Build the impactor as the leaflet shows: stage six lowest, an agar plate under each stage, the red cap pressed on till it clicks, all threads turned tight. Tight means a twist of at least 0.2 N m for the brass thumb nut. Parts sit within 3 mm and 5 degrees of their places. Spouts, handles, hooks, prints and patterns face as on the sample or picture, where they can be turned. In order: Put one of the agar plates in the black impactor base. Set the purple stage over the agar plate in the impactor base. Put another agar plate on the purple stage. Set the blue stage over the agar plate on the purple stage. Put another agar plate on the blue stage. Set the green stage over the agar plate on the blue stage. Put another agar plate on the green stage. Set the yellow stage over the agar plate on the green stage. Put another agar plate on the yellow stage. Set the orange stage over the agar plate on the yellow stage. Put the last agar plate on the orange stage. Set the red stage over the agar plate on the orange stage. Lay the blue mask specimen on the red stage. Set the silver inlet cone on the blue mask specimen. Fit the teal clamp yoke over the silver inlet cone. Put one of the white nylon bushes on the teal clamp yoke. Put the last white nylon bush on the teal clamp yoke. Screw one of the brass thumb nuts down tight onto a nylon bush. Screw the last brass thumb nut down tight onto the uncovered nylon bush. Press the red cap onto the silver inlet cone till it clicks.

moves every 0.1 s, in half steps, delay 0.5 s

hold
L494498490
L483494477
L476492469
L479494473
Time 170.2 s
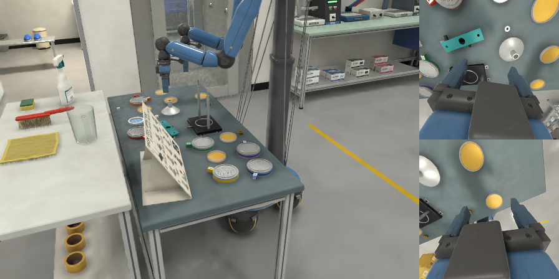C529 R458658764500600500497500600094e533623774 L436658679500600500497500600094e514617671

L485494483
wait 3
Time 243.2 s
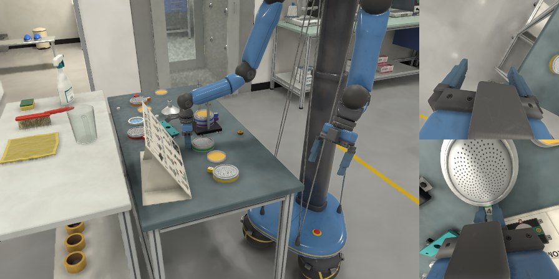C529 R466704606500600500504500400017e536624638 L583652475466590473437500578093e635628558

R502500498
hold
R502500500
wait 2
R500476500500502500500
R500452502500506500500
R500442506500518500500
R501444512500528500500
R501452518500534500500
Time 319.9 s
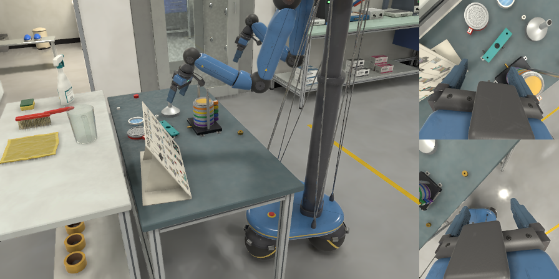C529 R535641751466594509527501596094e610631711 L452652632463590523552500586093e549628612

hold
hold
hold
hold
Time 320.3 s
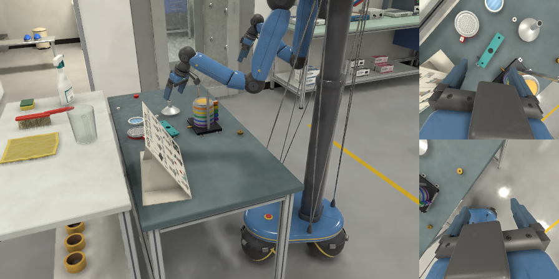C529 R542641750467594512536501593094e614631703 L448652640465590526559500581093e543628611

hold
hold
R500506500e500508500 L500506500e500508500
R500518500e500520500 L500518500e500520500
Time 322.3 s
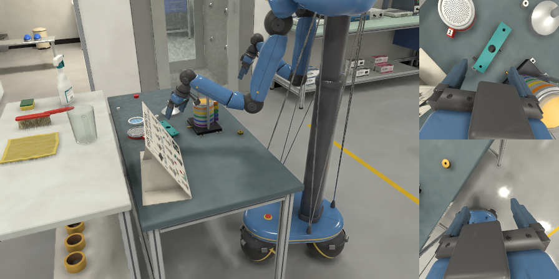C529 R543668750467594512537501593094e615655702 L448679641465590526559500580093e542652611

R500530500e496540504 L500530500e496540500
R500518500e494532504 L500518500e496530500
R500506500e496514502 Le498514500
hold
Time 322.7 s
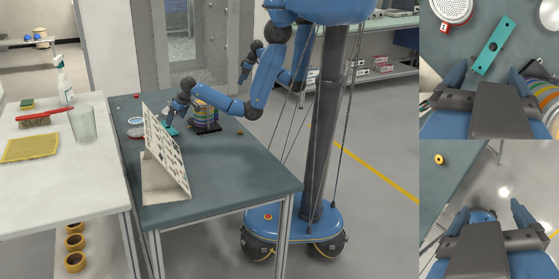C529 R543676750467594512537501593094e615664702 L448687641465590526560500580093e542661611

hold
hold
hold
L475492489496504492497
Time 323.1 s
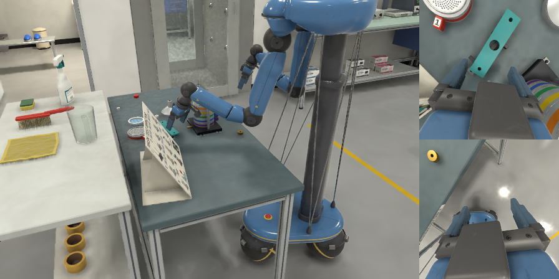C529 R543682750467594512537501593094e614672702 L448693641465590526559500580093e542669611

L449484481489510487496
L426480472485512483500
L416482466481514479500
L410482462479514477497
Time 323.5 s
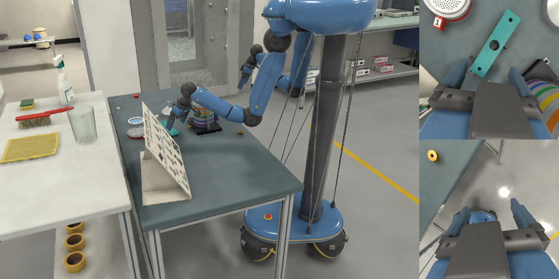C529 R543682750467594512537501593094e614672703 L448693641465590526559500580093e542669611

L410486464479512479500
R502500500 L418498466481510481497
L430508469481510483500
L453518478483508489497
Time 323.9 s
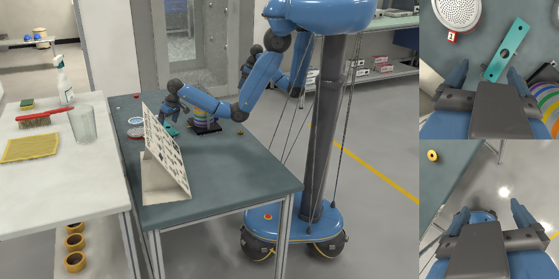C529 R543682750467594512537501593094e614672703 L436689636477595520565500576089e527664612

L477526489490506493500
L492522494494504496497
L498508498
L500502500500500502497
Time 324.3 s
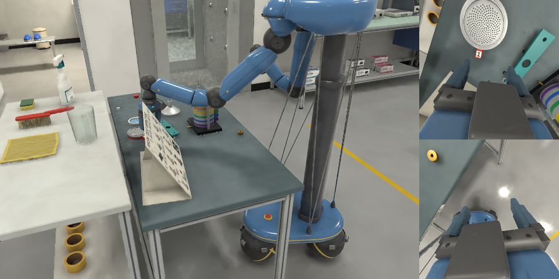C529 R543682750467594512537501593094e614672703 L417688628494600507572499569083e501646614

hold
L500500500500500500497
hold
L502500500500500500497
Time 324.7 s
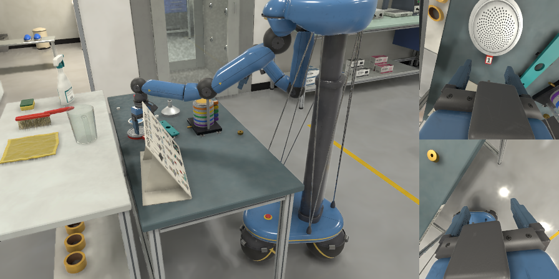C529 R543682750467594512537501593094e614672702 L412692626500600500575500566077e491635616

L502500500
L500500500500500500460
L498514500
L500532500500502500500
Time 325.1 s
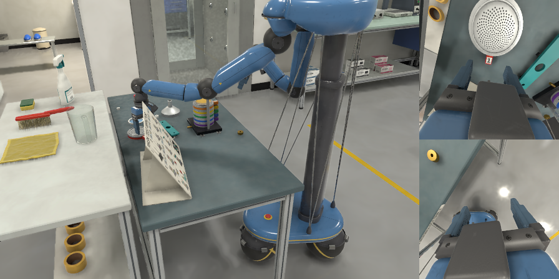C529 R543682750467594512537501593094e614672702 L412692626500600500575500566071e492635616

L500542500
L500542500500502500500
L500534500
L500526500
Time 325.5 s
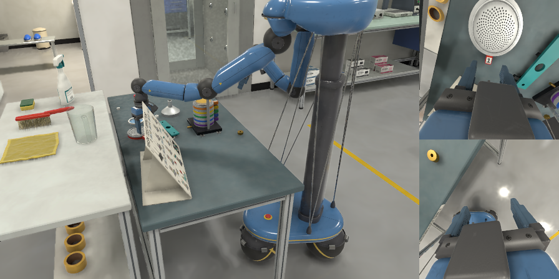C529 R543682750467594512537501593094e614672702 L412693626500600500575500566047e492635616

L500516500
hold
hold
L500500500500500500472
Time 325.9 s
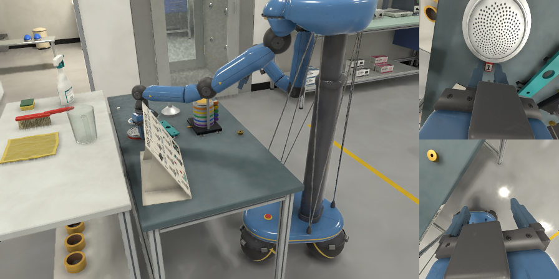C529 R543682750467594512537501593094e614672702 L412702626500600500576500565028e491635616

hold
hold
hold
hold
hold
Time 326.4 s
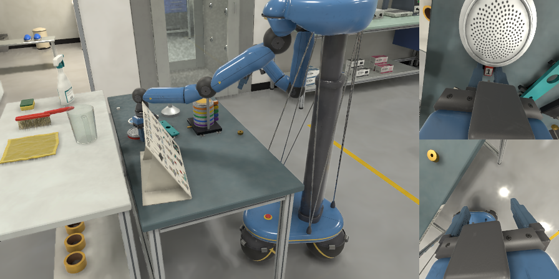C529 R543682750467594512537501593094e614672702 L412705626500600500576500565028e491634616

hold
hold
L502488500
L502476500
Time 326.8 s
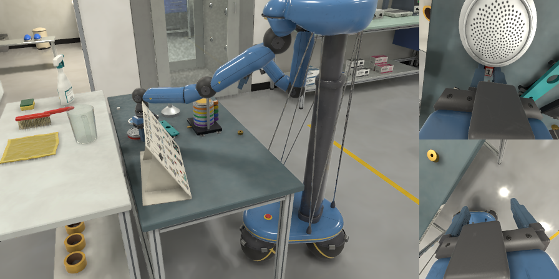C529 R543682750467594512537501593094e614672702 L412705626500600500576500565017e490634616

L498474500
L498478500
L500484500
hold
hold
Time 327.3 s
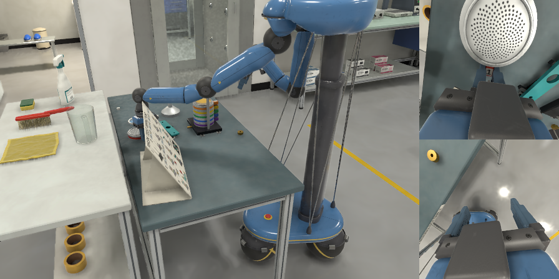C529 R543682750467594512537501593094e614672702 L412704626500600500576500565017e491634616

hold
R500494500 L500492500
R500484500e500486500 L500482500e500486500
R502474500e502472498 L500472500e500472500
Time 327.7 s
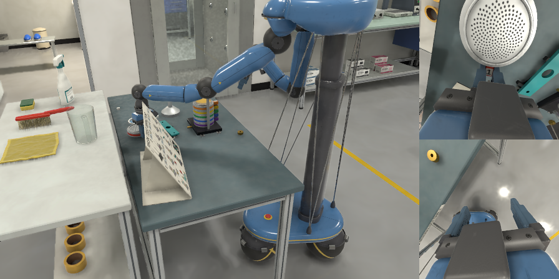C529 R543682750467594512537501593094e614672702 L412700626500600500576500565017e491635616

R502466500e504462498 L500464500e500462500
R502458500e500460500 L502456500e502462500
R500448500e496458504 L500446500e502460500
R500448500e494458504 L500446500e502460500
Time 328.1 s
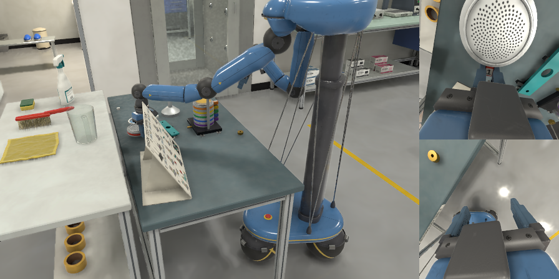C529 R543681750467594512537501593094e614672703 L412699626500600500576500565017e491635616

R500456500e498458502 L500454500e500460500
R502460498e502460500 L500458500e500460500
R502460498e500460500 L500458500e500462500
R502462500e500460500 L500458500e502462500
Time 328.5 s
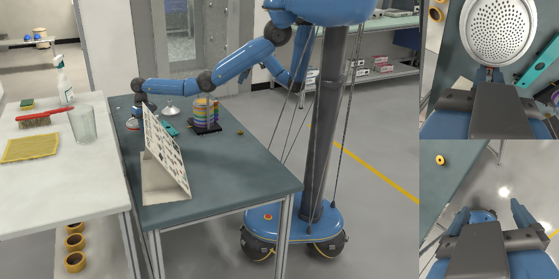C529 R543672750467594512537501593094e614664703 L412690626500600500576500565017e491627616

R502460500e500460500 L500458500e502462500
R502460500e500460500 L500458500e502462500
R500460500e500460500 L500458500e502462500
R500462500e500460500 L500460500e502462500
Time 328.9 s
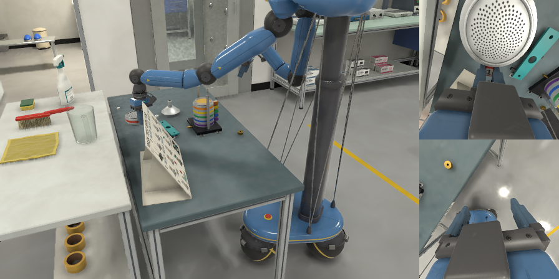C529 R543662750467594512537501593094e613655703 L412680626501600500576500565017e491618616

R500460500e500460500 L500458500e502462500
R502458500e500460500 L500456500e502462500
R502460500e502460500 L502458500e502462500
R502460500e500460500 L502458500e502462500
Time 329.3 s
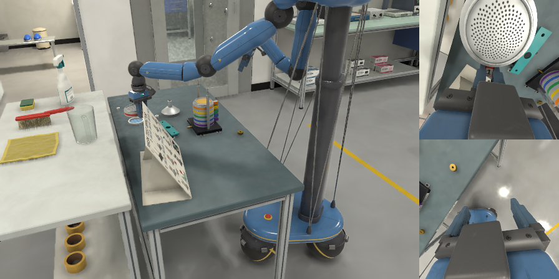C529 R543654750467594512537501593094e613646703 L412671626500600500576500565017e491609616

R500460500e500460500 L500458500e500460500
R500460500e500460500 L500458500e500460500
R502460500e500460500 L500458500e500462500
R502460500e500460500 L500460500e502462500
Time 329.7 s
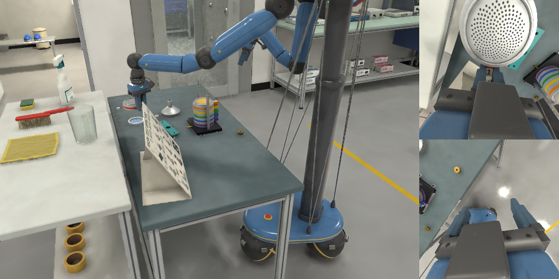C529 R543645750467594512537501593094e613638703 L412662626500600500576500565017e491600616

R500462500e502460498 L500460500e500460500
R500466500e504460496 L500464500e500460500
R502476500e508464494 L500472500e500464500
R502486500e506478496 L502484500e502480500
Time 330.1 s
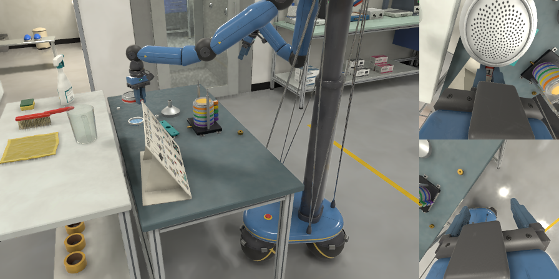C529 R543636750467594512537501593094e613629703 L412654626500600500576500565017e491591616

hold
hold
hold
hold
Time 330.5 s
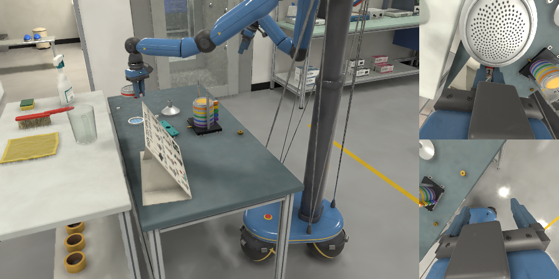C529 R543628750467594512537501593094e613620703 L412646626500600500576500565017e491582616

hold
L527498513502490502500
L555500525502478502500
L578504534500470500500
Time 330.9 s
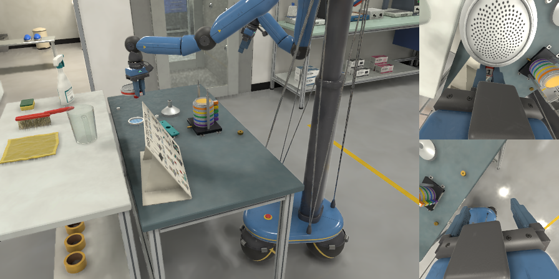C529 R543627750467594512537501593094e614617702 L412645626500600500576500565017e491580616

L588504540500466500500
L596506541500464500500
L596504541500464500500
L596504541502464500500
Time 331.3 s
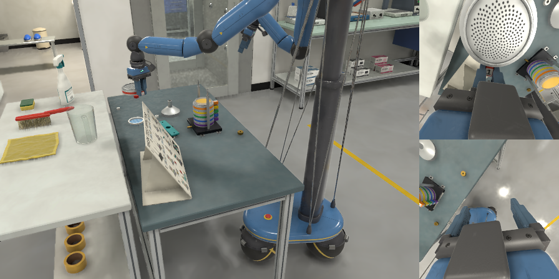C529 R542627750467594512537501593094e614617702 L416645628500600500572500569017e493583616

L596506541502464498500
L596506543500464498500
L596506543500466500500
L598506543502468500500
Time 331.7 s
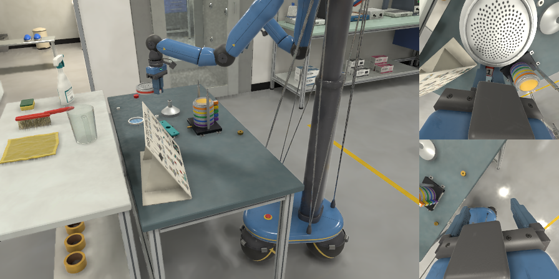C529 R543627750467594512537501593094e614617702 L435646636499600500552501586017e510599618

L598506543502468500500
L596508541500470500500
L594508541500472500500
L590508540502474500500
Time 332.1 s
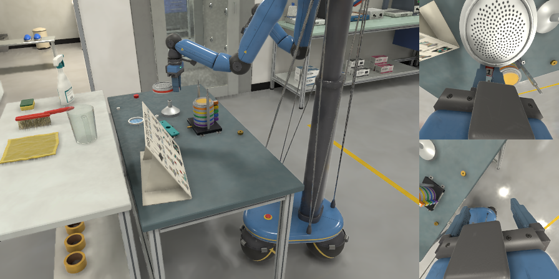C529 R543627750467594512537501593094e614617702 L456648645500600500527501596017e527608619

L584510538502478500500
L574510534500480500500
L566508531500484500500
L562508529502486500500
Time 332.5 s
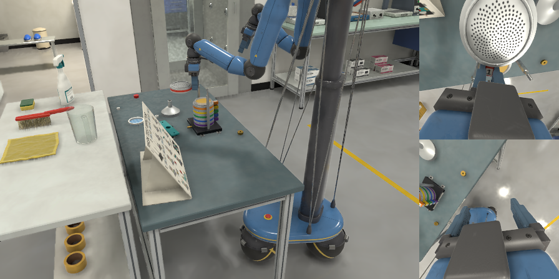C529 R543627750467594512537501593094e614617702 L481650656499600500500500600017e547615617

L561510527502488500500
L568512529500488500500
L572514532500486500500
L570526535500486500500
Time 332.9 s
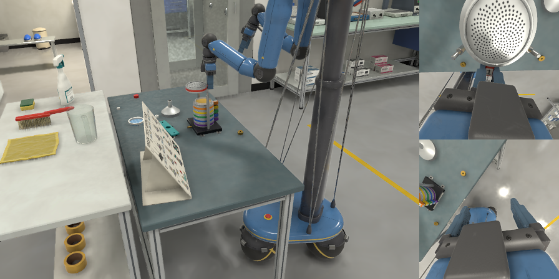C529 R543627750467594512537501593094e614617702 L496652663499600500486500599017e554616614

L558534531500486500500
L508526510500488500500
L453512486
L429506478
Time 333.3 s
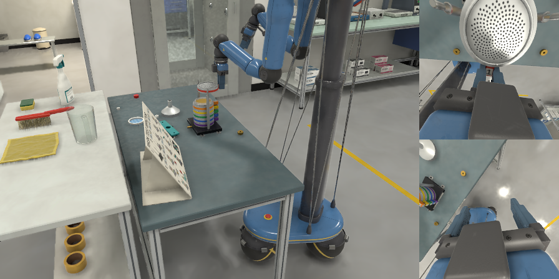C529 R543627750467594512537501593094e614617702 L510655669500600500476500597017e560617611

L431506475500498502500
L443502479
L459500484
L478498493
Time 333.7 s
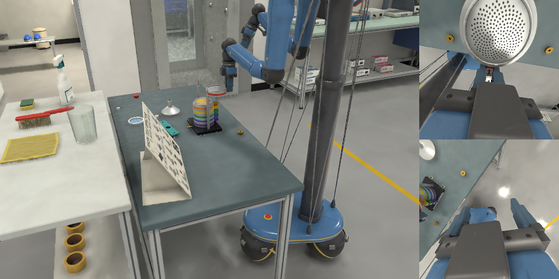C529 R543627750467594512537501593094e614617702 L517661673500600500467500594017e563617609

L494498498
hold
hold
L500512500498502500500
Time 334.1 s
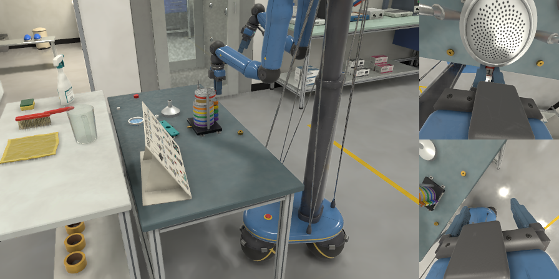C529 R542627750467594512537501593094e614617702 L503662668500600501466500594017e559617612

L500526498
L500528498
L500522500
L500518500
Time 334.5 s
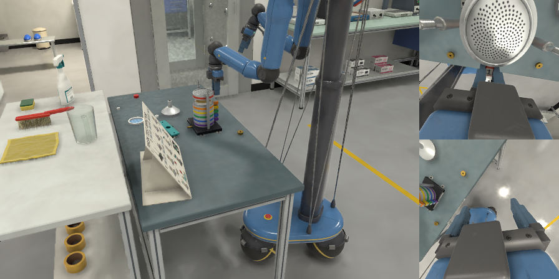C529 R543627750467594512537501593094e614617702 L501662668500600500466500594017e558617612

L500514500
L502508498
hold
L500498500
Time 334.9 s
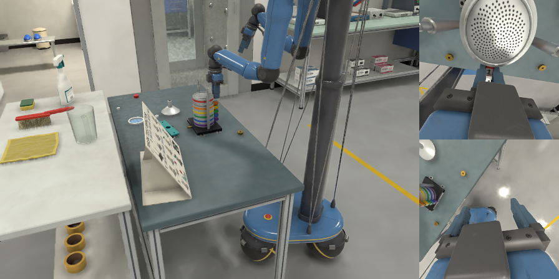C529 R543627750467594512537501593094e614617702 L501667667500600499467501594017e558617612

hold
L500500500500500500517
hold
hold
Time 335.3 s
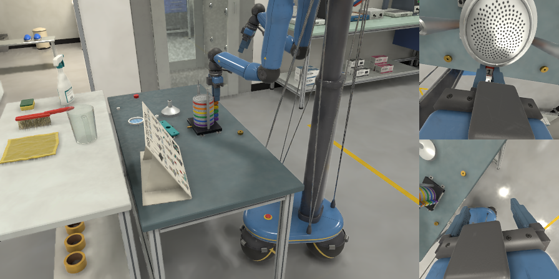C529 R543627750467594512537501593094e614617702 L501670667500600499467500594017e558617612

hold
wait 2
L512480505
L522460509500500502500
L514450503498500506500
